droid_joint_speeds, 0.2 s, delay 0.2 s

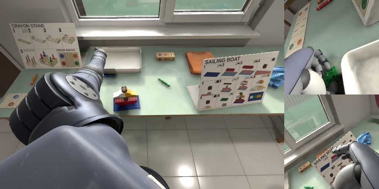R joints 47 26 -18 126 -124 83 -102, 500 -47 1235, 4 85 -53, 100 -2 3, 96, tips 15 -12 123, 21 106 124, 4 106 125, -13 107 122, -28 104 102. L joints 28 45 29 21 -18 -79 109, 255 765 746, 0 0 -100, 91 -43 0, 15, tips 16 -26 107, 17 -68 108, 6 -44 75, -10 -40 66, -21 -39 59. Torso joints 754. Base. Head 49 54. Camera 98 54 1455, 38 44 -81, 75 -66 0

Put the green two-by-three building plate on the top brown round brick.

[0.00, 0.00, 0.00, 0.00, 0.00, 0.00, 0.00, 0.00, 0.000, 0.000, 0.000, 0.000, 0.000, 0.000, 0.000, 0.000, 0.000, 0.000, 0.000, 0.000, 0.000, 0.000, 0.000, 0.02, 0.01, -0.01, -0.03, -0.01, 0.02, 0.00, 0.99, 0.002, -0.021, -0.004, 0.001, 0.019, -0.006, 0.000, 0.000, -0.008, 0.000, 0.000, -0.008, 0.002, 0.000, -0.005, 0.000, 0.000, 0.000, 0.00, 0.00, 0.00]
